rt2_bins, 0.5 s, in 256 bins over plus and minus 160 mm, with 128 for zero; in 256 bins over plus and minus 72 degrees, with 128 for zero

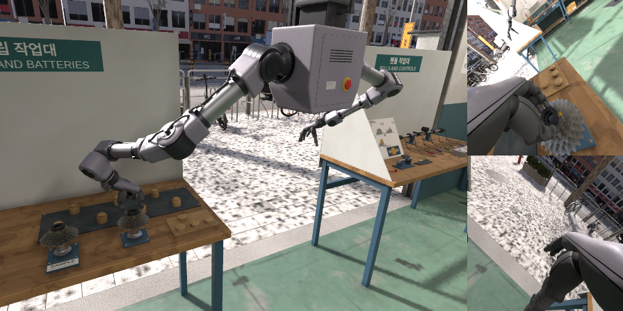R 371 -509 202, 0 0 -100, 100 0 0, 96, tips 15 -12 123, 26 105 124, 5 106 125, -16 106 122, -40 102 103. L 339 557 117, 1 0 -100, 0 100 0, 33, tips 15 -22 124, 23 -71 125, 5 -70 125, -12 -42 56, -28 -39 51. Base. Camera -620 846 666, 74 -59 -33, -62 -79 3

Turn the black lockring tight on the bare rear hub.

0 128 128 128 128 128 128 0 128 128 128 128 128 128 128 128 128 128 128 128 128 128 128 128 128 127 128 128 127 158 128 142 131 129 120 129 128 121 130 128 128 128 128 128 128 128 128 128
